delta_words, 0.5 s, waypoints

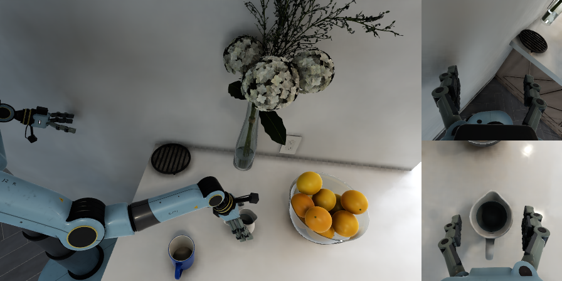R 139 752 345, 54 84 2, 4 0 -100, 100. L -572 674 732, 77 54 34, 52 -21 -83, 104. Camera 819, 2 72 70, 100 -3 0

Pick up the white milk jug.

R right 12 down 18 tipaway 0 L right 0
